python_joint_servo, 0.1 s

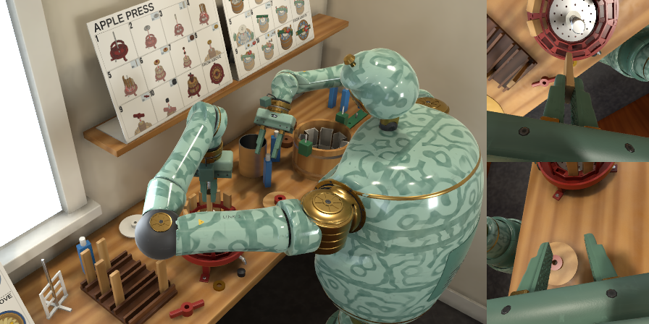R joints 90 46 -87 103 -82 75 -77, 442 -86 184, -17 63 -75, 96 27 0, 41. L joints 102 56 -76 125 -124 131 -30, 375 232 258, 0 1 -100, -81 -59 -1, 9. Torso joints 350. Base. Camera -287 916 1057, 51 -63 -59, -77 -63 1
right.servo_j([1.577, 0.798, -1.521, 1.801, -1.436, 1.305, -1.350])
right.gripper.move(0.041)
left.servo_j([1.774, 0.974, -1.326, 2.182, -2.172, 2.280, -0.524])
left.gripper.move(0.009)
torso.move(0.350)
base.move(0.000, 0.000, 0.000)

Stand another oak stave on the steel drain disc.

left.servo_j([1.774, 0.762, -1.276, 2.119, -2.189, 2.333, -0.200])
left.gripper.move(0.000)
